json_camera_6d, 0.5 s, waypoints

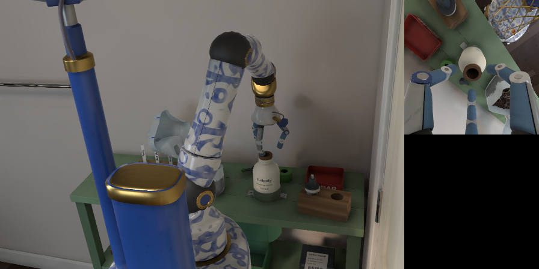R 210 37 1438, 11 89 45, -99 10 5, 63, tips 0 -40 147, 34 20 146, -34 20 147. Base. Camera 900, -10 -89 -45
{"arm": {"position": [0.210, 0.037, 1.438], "rotation": [0.004, 0.449, -0.893, -0.994, 0.099, 0.045], "gripper": 0.063, "thumb": [0.000, -0.040, 0.147], "index": [0.034, 0.020, 0.146], "middle": [-0.034, 0.020, 0.147]}, "base": [0.000, 0.000, 0.000]}

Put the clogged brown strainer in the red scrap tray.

{"arm": {"position": [0.207, 0.064, 1.457], "rotation": [0.018, 0.456, -0.890, -0.995, 0.096, 0.029], "gripper": 0.063, "thumb": [0.000, -0.039, 0.147], "index": [0.034, 0.020, 0.146], "middle": [-0.034, 0.020, 0.147]}, "base": [0.000, 0.000, 0.000]}
